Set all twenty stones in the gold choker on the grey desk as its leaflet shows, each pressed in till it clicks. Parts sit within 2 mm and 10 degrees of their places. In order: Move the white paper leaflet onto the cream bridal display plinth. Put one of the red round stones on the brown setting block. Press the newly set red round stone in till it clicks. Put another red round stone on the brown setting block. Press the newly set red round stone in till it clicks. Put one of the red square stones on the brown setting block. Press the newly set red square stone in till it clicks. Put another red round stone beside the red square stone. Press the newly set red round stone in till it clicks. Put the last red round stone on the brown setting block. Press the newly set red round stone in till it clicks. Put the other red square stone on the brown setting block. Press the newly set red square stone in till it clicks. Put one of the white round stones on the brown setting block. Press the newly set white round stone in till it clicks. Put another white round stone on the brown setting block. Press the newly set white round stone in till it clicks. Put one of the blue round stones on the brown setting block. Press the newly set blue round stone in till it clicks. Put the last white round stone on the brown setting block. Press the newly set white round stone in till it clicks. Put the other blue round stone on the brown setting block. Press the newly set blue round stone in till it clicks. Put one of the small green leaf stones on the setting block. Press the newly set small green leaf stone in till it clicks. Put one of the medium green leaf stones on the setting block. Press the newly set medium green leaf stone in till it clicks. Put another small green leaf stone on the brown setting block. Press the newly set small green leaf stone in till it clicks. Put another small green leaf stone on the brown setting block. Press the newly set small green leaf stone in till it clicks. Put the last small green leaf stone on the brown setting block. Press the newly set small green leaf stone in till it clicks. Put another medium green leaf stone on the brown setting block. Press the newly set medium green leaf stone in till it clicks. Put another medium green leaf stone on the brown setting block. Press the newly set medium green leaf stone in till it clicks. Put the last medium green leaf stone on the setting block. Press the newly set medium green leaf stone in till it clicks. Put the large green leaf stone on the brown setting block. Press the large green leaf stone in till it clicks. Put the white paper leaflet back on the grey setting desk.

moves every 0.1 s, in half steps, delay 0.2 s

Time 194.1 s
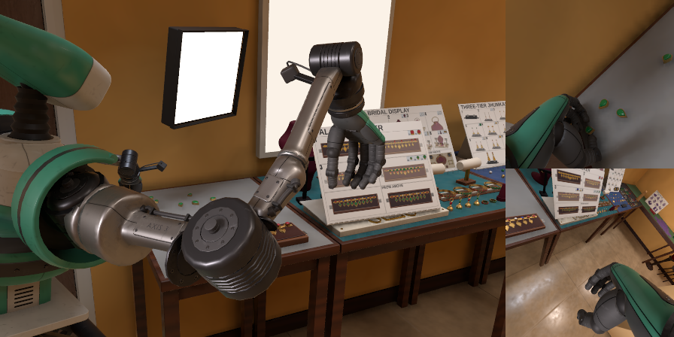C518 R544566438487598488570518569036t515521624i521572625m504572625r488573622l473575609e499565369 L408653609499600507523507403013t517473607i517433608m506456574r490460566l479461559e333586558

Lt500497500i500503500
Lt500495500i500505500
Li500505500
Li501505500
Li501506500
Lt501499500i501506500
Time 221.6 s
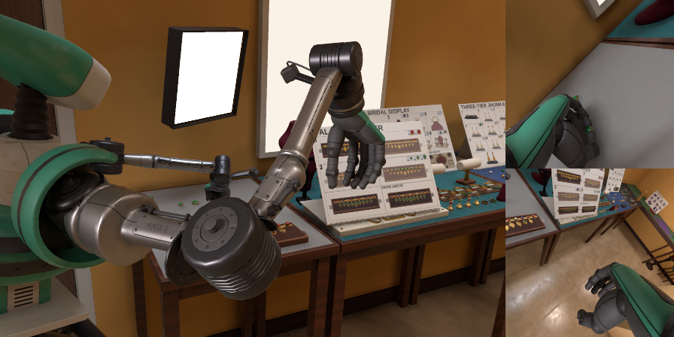C518 R544567438487598488570518569036t515521624i521572625m504572625r488573622l473575609e499565369 L482652595499600507519507402003t518466606i519443609m507455563r490458556l478458551e403593550

hold
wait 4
Lt500498499i500503498
Lt499500500i500501500
Lt500501500i500499500
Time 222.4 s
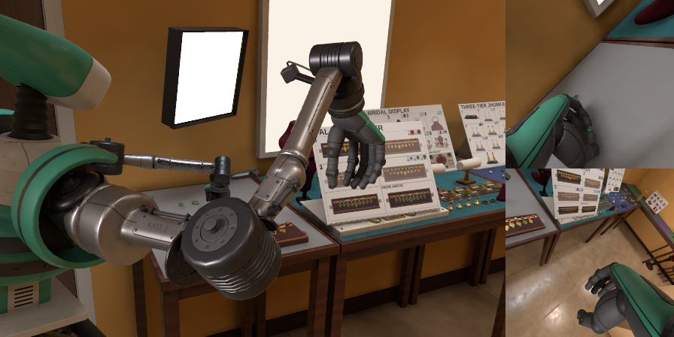C518 R544567438487598488570518569036t515521624i521572625m504572625r488573622l473575609e499565369 L482652595499600507519507402003t518467606i518443609m507455563r490458556l478458551e403593549

Lt500502500i500498500
Lt500503501i500497500
Lt500504501i500497500
Lt500506499i499492499m500501504r500500503l500501503
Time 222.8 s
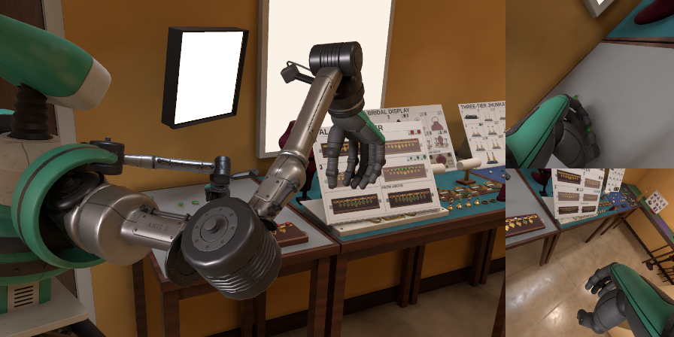C518 R544567438487598488570518569036t515521624i521572625m504572625r488573622l473575609e499565369 L482652595499600507519507402005t518468607i518441609m507455563r490458556l478458551e403593549

Lt500504499m500502507r500501504
Lm500501508r501503505l501502506
Li500499500m500500506r500501506l500501503
L498494501t500499500m500499504l500500503
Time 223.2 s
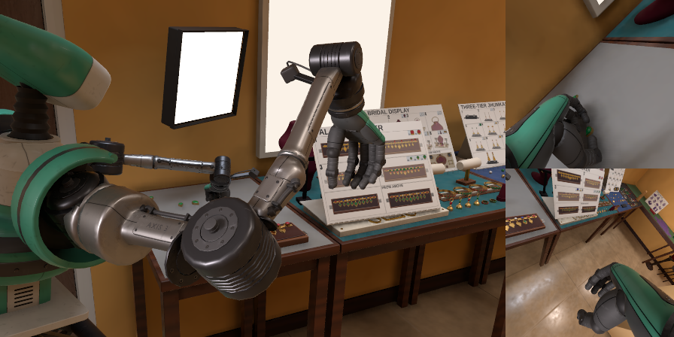C518 R544567438487598488570518569036t515521624i521572625m504572625r488573622l473575609e499565369 L482652595499600507519507402014t518474606i517433608m507457568r490459559l478459553e403593549

L497486500m500500503r500499503l500500502
L499480498r500500502
L502482499
L500486500r500500501l501500501
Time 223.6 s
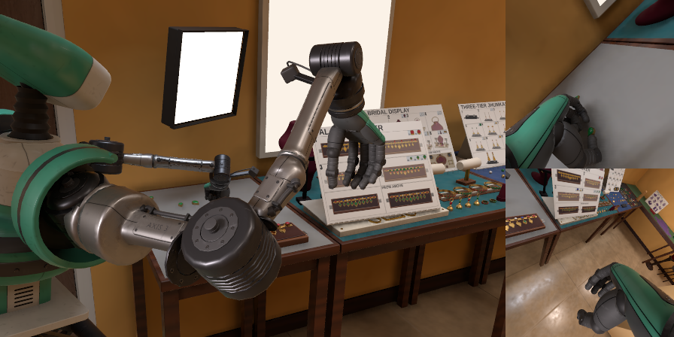C518 R544567438487598488570518569036t515521624i521572625m504572625r488573622l473575609e499565369 L481650595499600507519508402013t518473606i518433608m507457574r490460565l478460558e402592550

hold
L500498500
Ll500501501
hold
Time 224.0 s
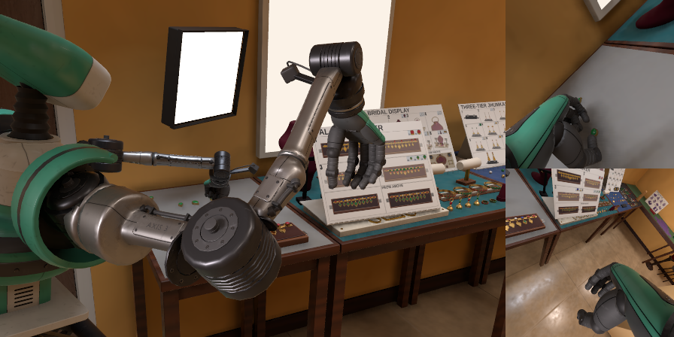C518 R544567438487598488570518569036t515521624i521572625m504572625r488573622l473575609e499565369 L482649595499600507519507402013t518473606i518433608m507457574r490460566l479460559e402591550

L500496500500504500500
L500490500500510500500
L498488501500524500500
L498492501500542500500
L497498500498554501500e443494537
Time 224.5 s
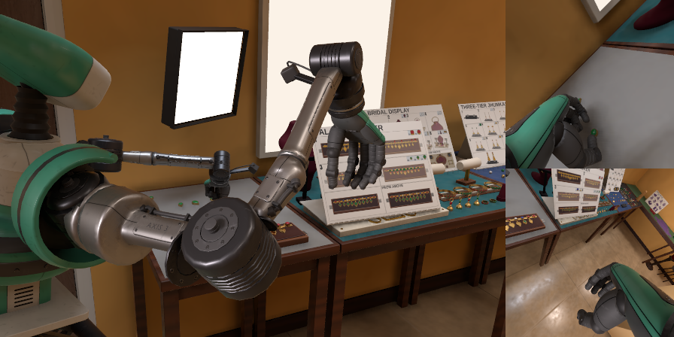C518 R544567438487598488570518569036t515521624i521572625m504572625r488573622l473575609e499565369 L482648595499600508514508401013t518473606i518433608m507457574r490460566l478461559e400591552

L498500501498562501500
L500500500500566500500
L500500500499566498500
L498498501499566498500
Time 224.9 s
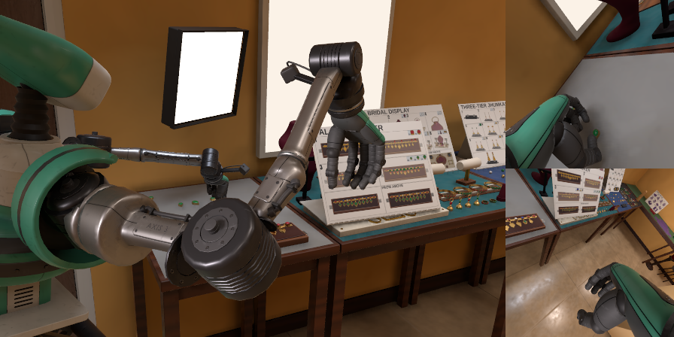C518 R544567438487598488570518569036t515521624i521572625m504572625r488573622l473575609e499565370 L482647595501600507481507402013t518473606i518433608m507457574r490460566l478461559e391590557

L498498501499568498500e452490517
L500498500499568498500
L500498500499568498500
L500500500497566500500
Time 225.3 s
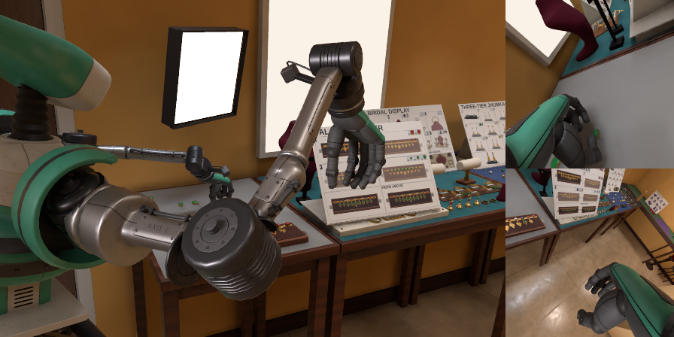C518 R544566438487598488570518569036t515521624i521572625m504572625r488573622l473575609e499565369 L482647595504600506433507426013t518473606i518433608m507457574r490460566l478461559e378589562

L501498502499566498500
L501500502499568498500
L500502500499568498500
L500506500499566498500
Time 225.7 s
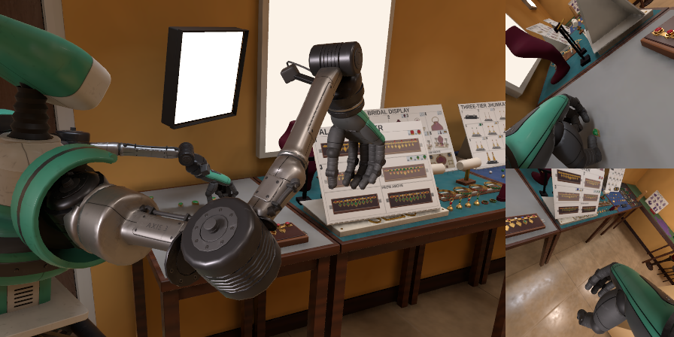C518 R544567438487598488570518569036t515521624i521572625m504572625r488573622l473575609e499565369 L482647595505600503409506459013t518473606i518433608m507457574r490460566l478461559e375589562

L500508500500562500500
L500508500502550499500
L502506499500534497500
L500504500500520500500
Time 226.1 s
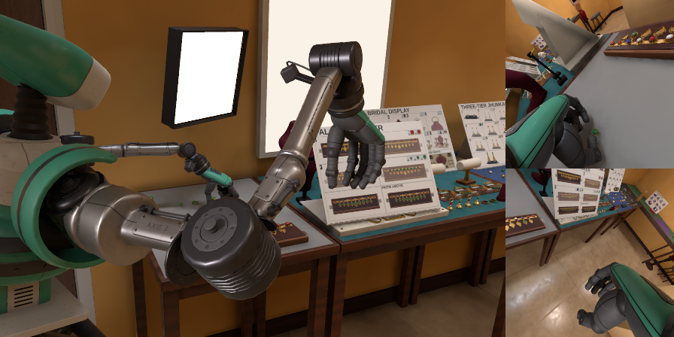C518 R544566438488598488570518569036t515521624i521572625m504572625r488573622l473575609e499565369 L482648595506600500400506503013t518473606i518433608m507457574r490460566l478461559e380592560

hold
L500500500500502500500
hold
hold
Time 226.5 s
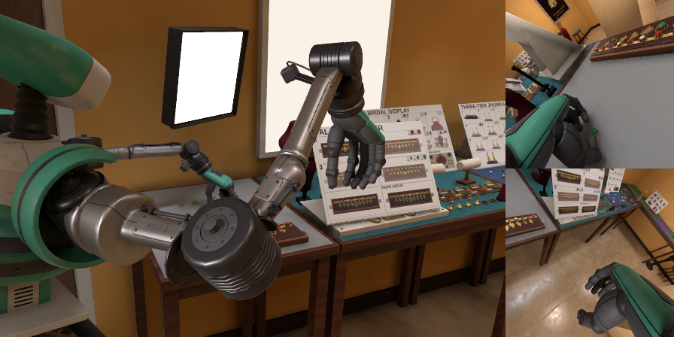C518 R544567438488598488570518569036t515521624i521572625m504572625r488573622l473575609e499565369 L482649595506600499402506520013t518473606i518433608m507457574r490460566l478461559e386593558

L500506500
L500514500
L500518500
L500514500
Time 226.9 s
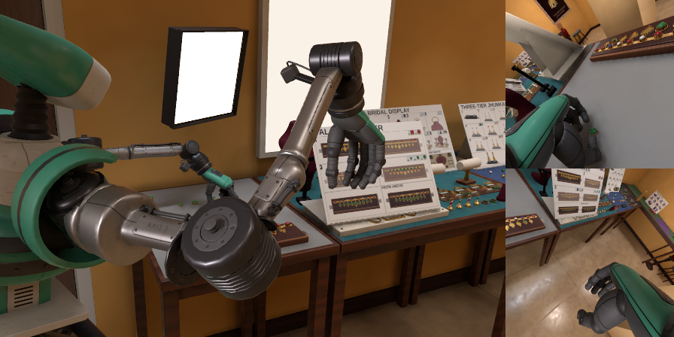C518 R544567438487598488570518569036t515521624i521572625m504572625r488573622l473575609e499565369 L482650595507600499402507520013t518473606i518433608m507457574r490460566l478461559e386593558

L500508500
hold
hold
hold
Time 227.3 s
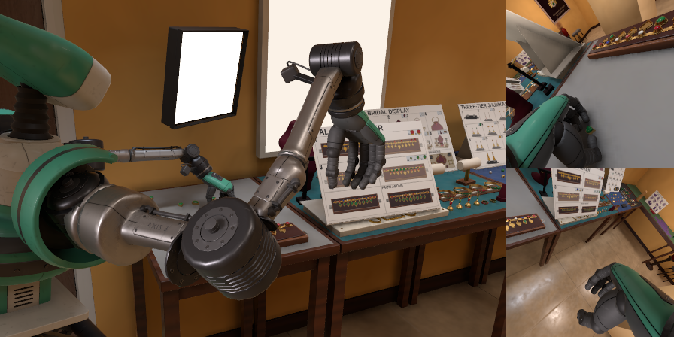C518 R544567438487598488570518569036t515521624i521572625m504572625r488573622l473575609e499565369 L482653595507600499402507520013t518473606i518433608m507457574r490460566l478461559e387594557

Lt500495500i500505500
hold
Li500505500
Li501505500
Lt500499500i501505500
Lt500499500i501505500
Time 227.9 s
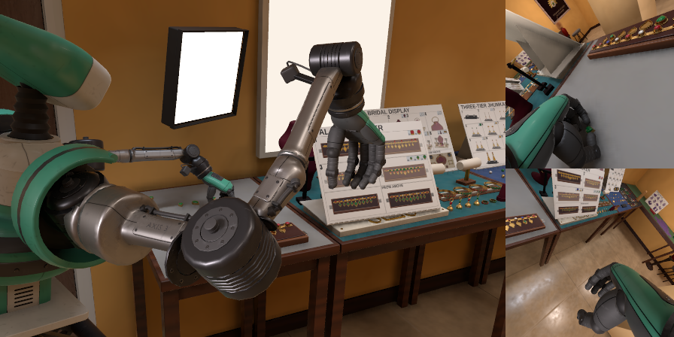C518 R544567438487598488570518569036t515521624i521572625m504572625r488573622l473575609e499565369 L482653595507600499402507520006t518468606i518438608m507457574r490460566l478461559e387594557

Lt500497500i500505500
Lt500500499i500501499
Lt500498498i500503497m500500498r500500498l501499499
Lt501497498i501504497m500500497r500500497l501500497
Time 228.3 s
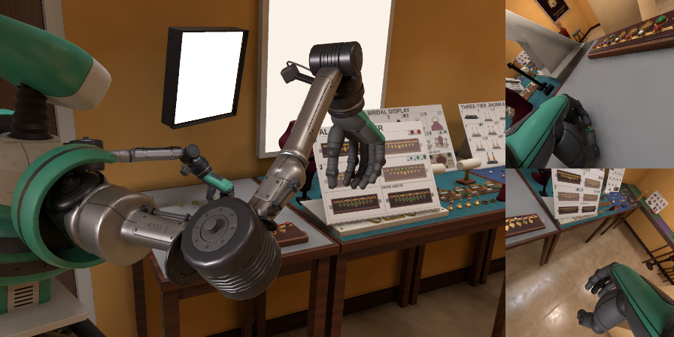C518 R544567438487598488570518569036t515521624i521572625m504572625r488573622l473575609e499565369 L482653595507600499402507520003t517467607i519443609m507457574r490460566l478461559e387594557

L497492500m500500497
L497480500t500496498i501505498m500500497r500500497l501500497e492486509
L505472494502496499500t500498499i501504499m500500497r500500497
L515472483500490500500t499499499i500503499m500500497l500500498
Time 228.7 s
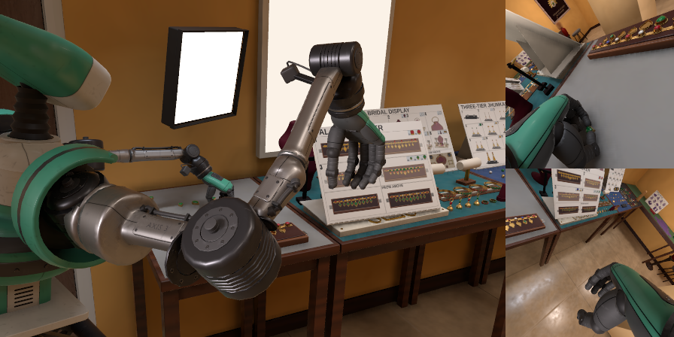C518 R544567438487598488570518569036t515521624i521572625m504572625r488573622l473575609e499565369 L482652595507600499402507520002t518467606i518442608m507457571r490460563l479461557e386593558

L530478464500480500500r500499498l500499499
L550482443500464500500m500499499
L567482423500452500500l500499500
L578476411500446500500
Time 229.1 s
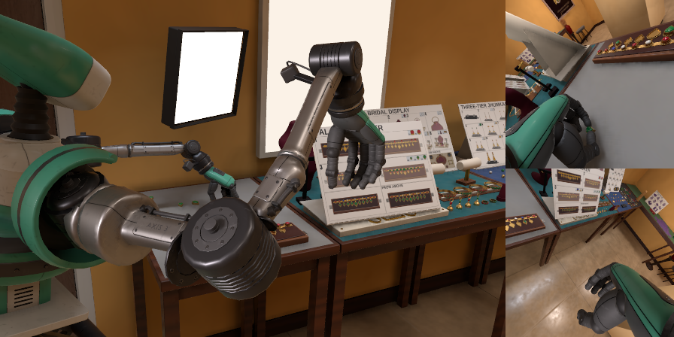C518 R544566438487598488570518569036t515521624i521572625m504572625r488573622l473575609e499565369 L486647590507600500401507510002t518467606i518442608m507457568r490459560l479460555e384591560

L581474406500444500500t500498499i501504498
L583476405500442500500m500500499l500500499
L584484406500440500500t500497498i501505497m500500498r499499498e590482453
L584494406502440499500m500500497l500499498e602488433
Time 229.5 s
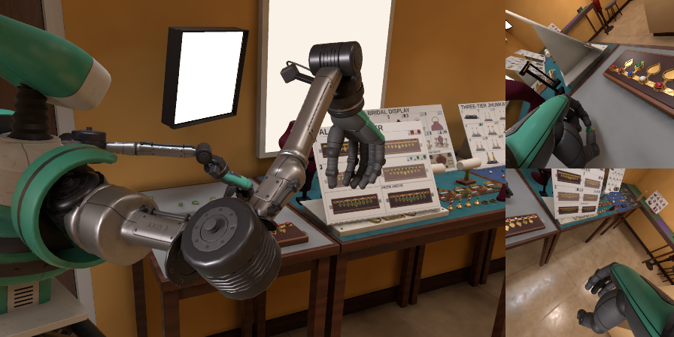C518 R544566438488598488570518569036t515521624i521572625m504572625r488573622l473575609e499565369 L501643575506600502403507478002t518467606i518442608m507456568r490459560l479460555e390587558

L580502410502442499500t500496498r500499498e606496415
L575506414502446499500m500499498r500499498l500499498e604500396
L560506430500454500500m500499498r500499498
L540504451500468500500
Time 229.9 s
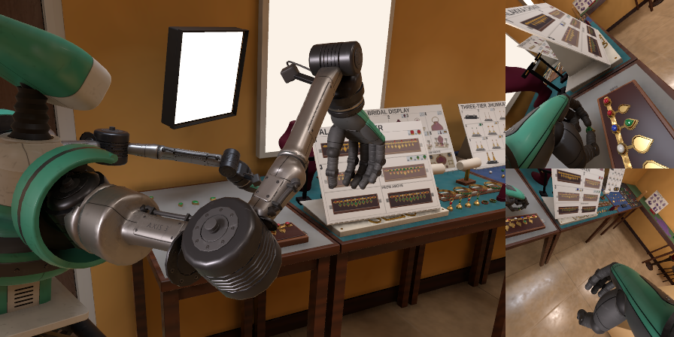C518 R544566438488598488570518569036t515521624i521572625m504572625r488573622l473575609e499565369 L520641554506600505422507438002t518466606i518442608m507456565r490458558l478459553e415585541

L520504474500482500500t500497498
L507502489i501504498
Lt500499499i501503498m500501502r500500501l501501501
Lm500501503r500501502l501501502
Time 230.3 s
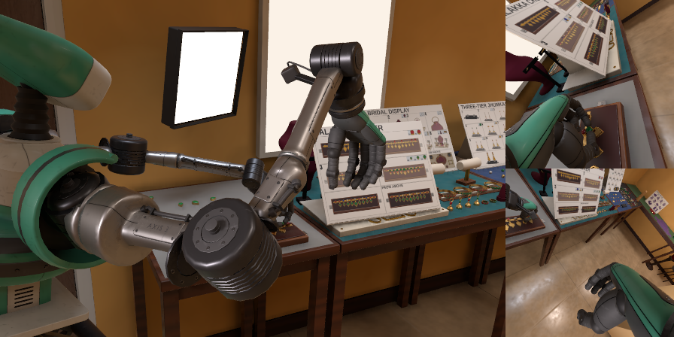C518 R544567438487598488570518569036t515521624i521572625m504572625r488573622l473575609e499565369 L528642546505600506435507424003t518466606i518442608m507455563r490457556l478458551e424585530

Lm500501504r500501503
L500504500503498500500l500501502
L500510500502496499500
L500514500500496500500
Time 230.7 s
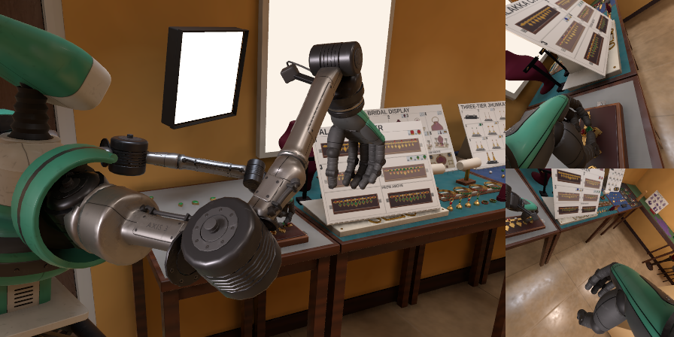C518 R544567438487598488570518569036t515521624i521572625m504572625r488573622l473575609e499565369 L528642546505600506436508424002t518466606i519442608m507456566r490458558l479459553e424585529

L498514501
L500510500
hold
hold
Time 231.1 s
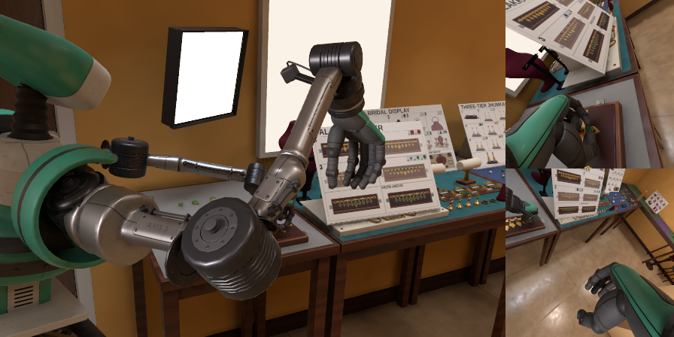C518 R544567438487598488570518569036t515521624i521572625m504572625r488573622l473575609e499565369 L528645546505600506438508422002t518466606i519442608m507456567r490458559l478460554e425586528

hold
L500498500500498500500i500502499
Lt500501500i500501500
L500498500500498500500i500499500
L500496500t500502500i500498500
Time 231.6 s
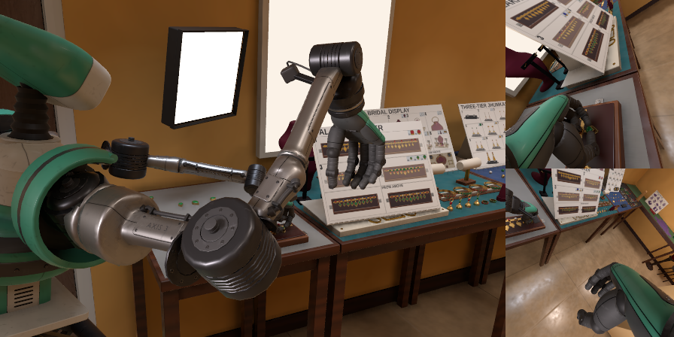C518 R544567438487598488570518569036t515521624i521572625m504572625r488573622l473575609e499565369 L528645546504600506438508422002t518466606i519442608m507456567r490458559l478460554e426586527

L500490500t500503501i500497500
L499486498t500503500i500497500
L497486500i499496500m500500502r500500502l500500502
L498490501t500500499m500500505r500501504l501501503
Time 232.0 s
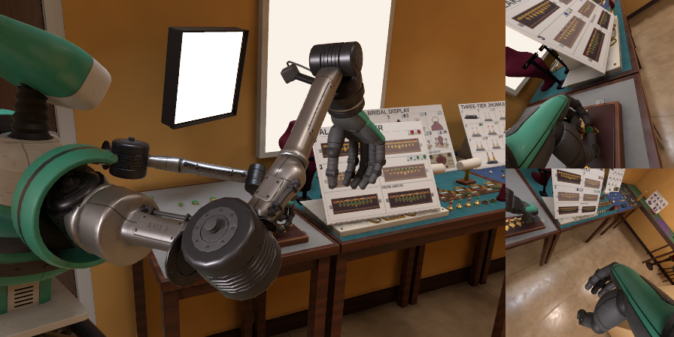C518 R544567438487598488570518569036t515521624i521572625m504572625r488573622l473575609e499565369 L529644546504600507439508421006t518469607i519440608m507456567r490458559l478460554e426586527

L500494500t500499500m500500505r500501505l501501504
Lm499500504r500501503
Lm499500503r500500502
Lr500500502l500500501
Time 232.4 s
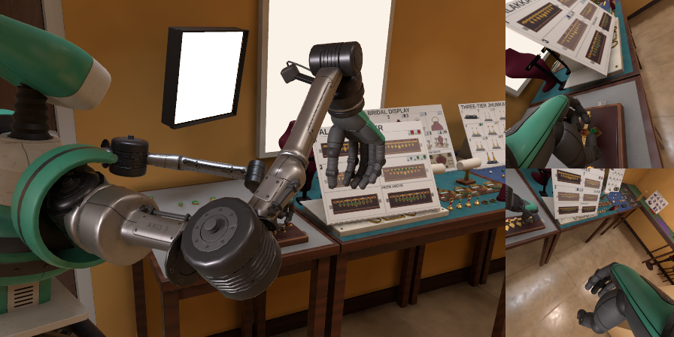C518 R544567438487598488570518569036t515521624i521572625m504572625r488573622l473575609e499565369 L528643546504600507439508421009t518470606i518436608m507456572r490459564l479461558e425585528

Lt499497500i500504499m500500501l500500501
Lt500495500i501506499
L498500501500502500500
L498502501i501505500
Lt500499500i500505500
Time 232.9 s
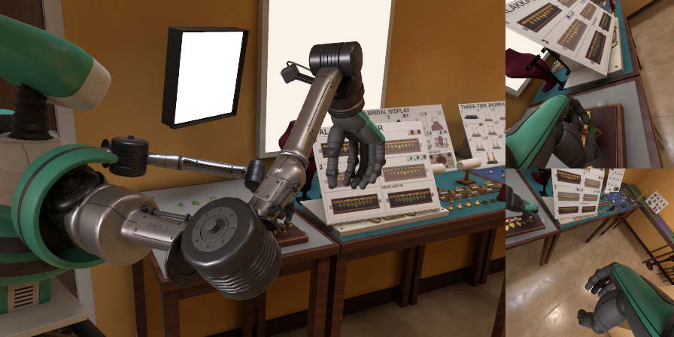C518 R544567438487598488570518569036t515521624i521572625m504572625r488573622l473575609e499565369 L528643546504600507439508421003t518466606i518440608m506457574r490460566l479461559e425585528

Lt499499500i500505500
L498502501t500498500i501505500
L498508501t500497500i501504500
L498514501t500497500
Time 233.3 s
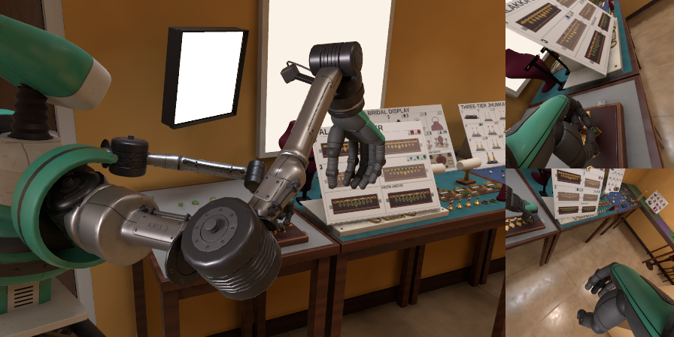C518 R544567438487598488570518569036t515521624i521572625m504572625r488573622l473575609e499565369 L528643546504600507438508422000t517464606i519446608m506457574r490460566l479461559e425585528

L500518500t500499500
L500522500t500497498i500503498m500500499r500500499l500500499
L500526503m500500498r500500498
L500528503l500499498
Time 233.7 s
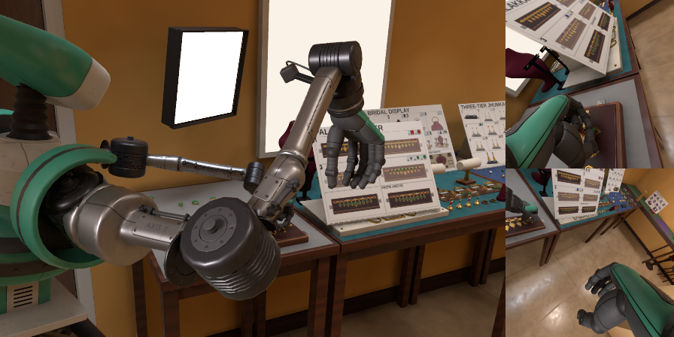C518 R544566437488598488570517569036t515521624i521572625m504572625r488573622l473575609e499565369 L528644545505600507438508422000t517462606i520449607m506456574r490460566l479461559e425586527

Lm500500498r500500498
hold
L498512504
L498500504
